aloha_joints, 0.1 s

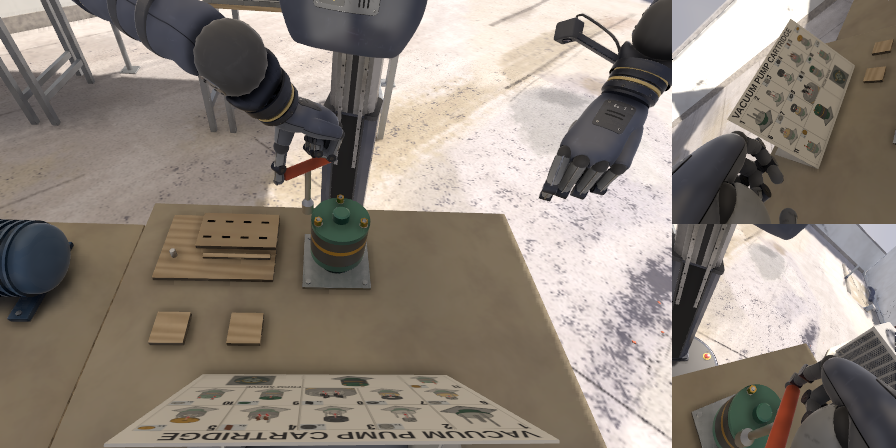R joints 92 20 -98 88 128 -73 -79, 432 18 1118, 1 1 -100, -76 65 0, 60, tips 15 -5 125, 15 96 125, 6 45 63, -10 42 56, -22 42 51. L joints 39 102 -45 126 93 -43 3, 419 371 1151, 1 0 -100, -91 42 -1, 15, tips 17 -26 106, 17 -68 108, 7 -44 74, -10 -40 66, -21 -39 59. Torso joints 844. Base. Camera 865 143 1490, -65 -11 -75, -23 97 6
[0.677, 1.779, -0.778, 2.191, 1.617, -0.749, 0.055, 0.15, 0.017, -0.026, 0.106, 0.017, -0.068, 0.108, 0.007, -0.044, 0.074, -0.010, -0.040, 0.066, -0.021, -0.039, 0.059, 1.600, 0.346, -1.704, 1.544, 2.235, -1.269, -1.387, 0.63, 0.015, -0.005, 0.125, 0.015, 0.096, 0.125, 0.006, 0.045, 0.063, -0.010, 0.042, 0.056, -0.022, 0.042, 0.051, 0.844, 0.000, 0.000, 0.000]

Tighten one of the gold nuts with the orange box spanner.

[0.683, 1.781, -0.767, 2.191, 1.629, -0.763, 0.054, 0.16, 0.017, -0.026, 0.107, 0.017, -0.068, 0.108, 0.007, -0.044, 0.074, -0.010, -0.040, 0.066, -0.021, -0.039, 0.059, 1.619, 0.270, -1.709, 1.478, 2.275, -1.345, -1.497, 0.46, 0.016, 0.007, 0.126, 0.015, 0.085, 0.127, 0.006, 0.045, 0.063, -0.011, 0.042, 0.057, -0.021, 0.041, 0.052, 0.838, 0.000, 0.000, 0.000]
